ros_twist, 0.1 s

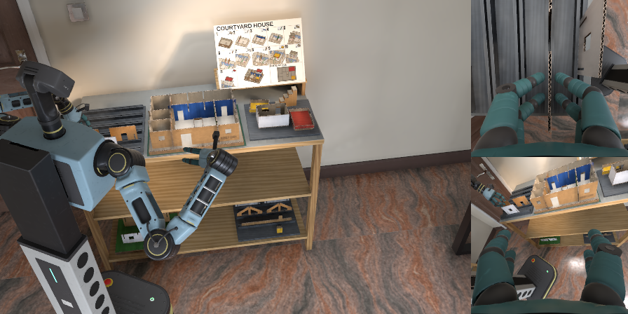R 283 -395 271, 57 62 -54, 55 -78 -32, 112, tips 19 -66 131, 19 66 131, -19 66 131, -19 -66 131. L 432 271 88, 16 -30 -94, -87 -50 1, 13, tips 19 15 130, 19 -15 131, -19 -15 131, -19 16 130. Base. Camera -777 -1012 1307, 69 32 -65, 39 -92 -4

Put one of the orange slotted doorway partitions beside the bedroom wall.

right_twist: {linear: {x: 0.000, y: 0.000, z: 0.000}, angular: {x: 0.00, y: 0.00, z: 0.00}}
right_gripper: {position: 0.112}
right_thumb: {thumb_x: 0.000, thumb_y: 0.000, thumb_z: 0.000}
right_index: {index_x: 0.000, index_y: 0.000, index_z: 0.000}
right_middle: {middle_x: 0.000, middle_y: 0.000, middle_z: 0.000}
right_ring: {ring_x: 0.000, ring_y: 0.000, ring_z: 0.000}
left_twist: {linear: {x: 0.000, y: 0.000, z: 0.000}, angular: {x: 0.00, y: 0.00, z: 0.00}}
left_gripper: {position: 0.007}
left_thumb: {thumb_x: 0.000, thumb_y: -0.022, thumb_z: 0.000}
left_index: {index_x: 0.000, index_y: 0.011, index_z: 0.000}
left_middle: {middle_x: 0.000, middle_y: 0.011, middle_z: 0.000}
left_ring: {ring_x: 0.000, ring_y: -0.016, ring_z: 0.000}
cmd_vel: {linear: {x: 0.000, y: 0.000}, angular: {z: 0.00}}
